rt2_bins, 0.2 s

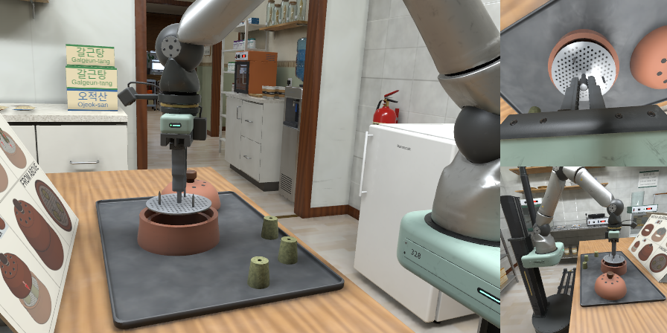R 488 -226 107, 0 0 -100, -32 -95 0, 13. Camera 631 460 298, -36 -91 -22, -93 36 5

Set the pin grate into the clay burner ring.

0 127 128 125 128 128 126 255
